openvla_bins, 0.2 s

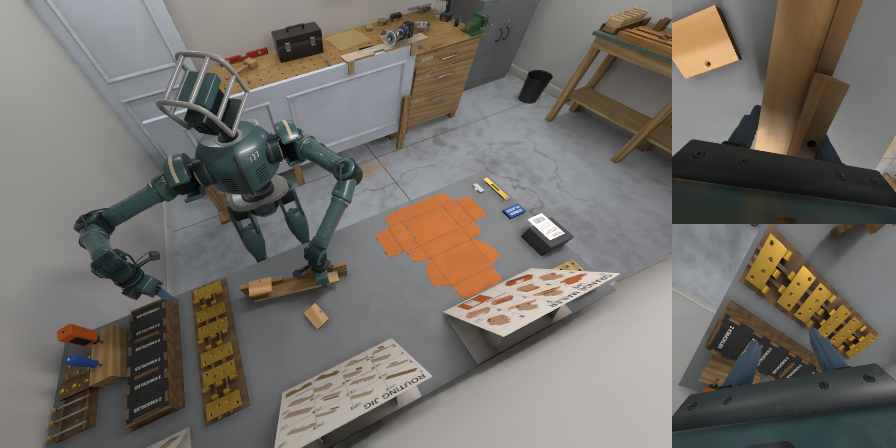R -583 240 860, 14 63 77, 95 14 -28, 66. L -51 219 1041, 9 56 82, -21 -80 57, 58. Base. Camera 1035, -8 -56 -82

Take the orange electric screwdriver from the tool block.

92 135 117 134 170 176 154 128 128 128 128 128 128 41 128 128 128
